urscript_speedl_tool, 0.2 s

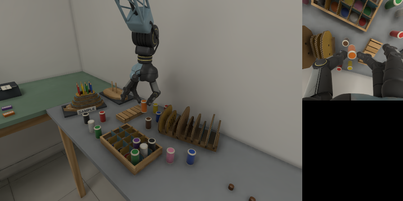R -27 332 654, -3 100 2, -92 -3 40, 25, tips 0 -27 175, 30 95 176, 0 21 178, -30 108 170. Base. Camera 477, 1 45 89, 100 -2 0

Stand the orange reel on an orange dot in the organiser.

speedl(in_tool([0.209, -0.102, -0.002, 0.00, 0.00, -0.59]), a=5)
rq_move(238)
set_thumb([0.000, 0.000, 0.000])
set_index([0.000, 0.000, 0.000])
set_middle([0.000, 0.000, 0.000])
set_ring([0.000, 0.000, 0.000])
set_base([0.000, 0.000, 0.00])
